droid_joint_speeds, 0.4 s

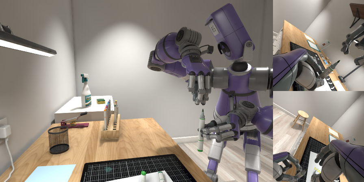R joints -33 142 88 92 92 -69 24, 597 -86 271, -1 -3 -100, 84 54 -2, 30, tips 15 24 124, 23 69 125, 6 70 125, -10 40 66. L joints 87 27 -71 120 -10 -69 151, 579 -67 164, 53 -81 -24, -83 -56 3, 6, tips 15 -36 124, 22 -57 126, 6 -57 125, -11 -43 56. Torso joints 283. Camera 1106 33 361, -82 -56 -13, -57 82 0

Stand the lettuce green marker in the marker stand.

[-0.15, -0.06, -0.09, 0.28, -0.20, 0.19, 0.18, 0.68, 0.000, 0.000, 0.000, 0.000, 0.000, 0.000, 0.000, 0.000, 0.000, 0.000, 0.000, 0.000, 0.00, 0.00, 0.00, 0.00, 0.00, 0.00, 0.00, 1.00, 0.000, 0.000, 0.000, 0.000, 0.000, 0.000, 0.000, 0.000, 0.000, 0.000, 0.000, 0.000, 0.000]
